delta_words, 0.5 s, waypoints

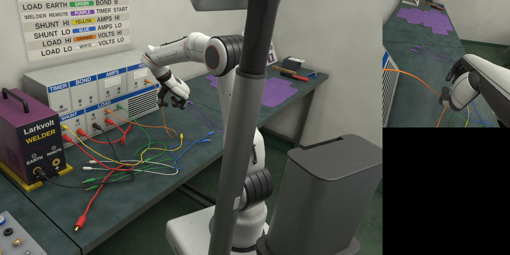R -50 595 1242, -21 95 22, 92 12 36, 9, tips 24 45 154, 25 89 157, 9 62 105, -14 57 94, -31 55 85. Base. Camera 717, 4 49 87, 100 -8 0

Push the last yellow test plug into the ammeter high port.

R right 58 down 78 near 82 tipaway 3 cw 20 tipright 6 close 1t499500500i500499500m500500500r500500500l501500499 B500500500
